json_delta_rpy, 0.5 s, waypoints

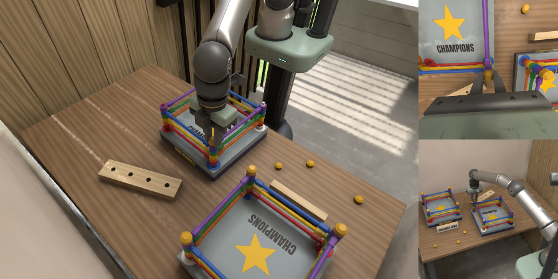R 705 234 162, 0 0 -100, 1 100 0, 22. Base. Camera 1035 531 654, -49 -46 -74, -67 74 -2

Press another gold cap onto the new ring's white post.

{"arm": {"position": {"x": -0.1, "y": -0.2, "z": 7.2}, "rotation": {"roll": -0.1, "pitch": 0.4, "yaw": 0.0}, "grip": 0.38}, "base": {"forward": 0.0, "left": 0.6, "turn_left": 0.0}}
